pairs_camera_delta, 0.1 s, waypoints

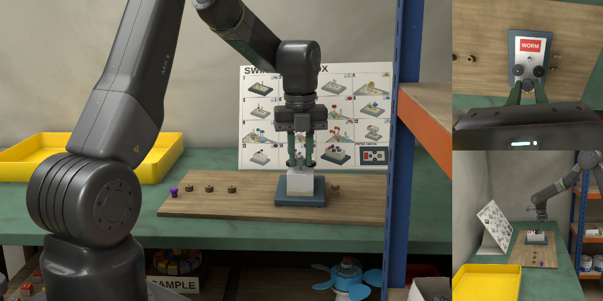R 164 21 1134, 5 95 30, 100 -4 -4, 25. Base. Camera 467, -4 -95 -30

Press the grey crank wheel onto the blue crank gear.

position x=+0 y=+8 z=+2 rotation rx=+0.0 ry=-0.1 rz=+0.0 grip=-24 | base forward=+0 left=+0 turn_left=+0.0
